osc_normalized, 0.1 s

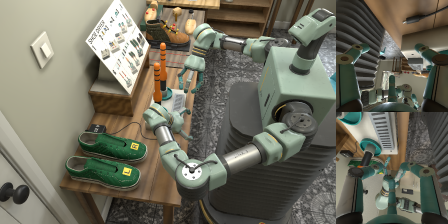R 411 -72 199, 20 52 -83, -82 55 15, 46, tips 0 -31 147, 27 15 146, -27 16 146. L 410 58 98, -38 -52 -77, 90 -3 -43, 111, tips 0 64 147, 55 -32 147, -55 -32 147. Base. Camera 369 772 951, 10 -67 -73, -99 -15 1

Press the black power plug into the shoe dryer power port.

[-0.002, 0.006, -0.005, 0.000, 0.000, 0.000, 0.35, 0.000, 0.000, 0.000, 0.000, 0.000, 0.000, 0.000, 0.000, 0.000, 0.000, 0.000, 0.000, 0.000, 0.000, 0.000, -0.57, 0.000, 0.000, 0.000, 0.000, 0.000, 0.000, 0.000, 0.000, 0.000, 0.000, 0.000, 0.000]
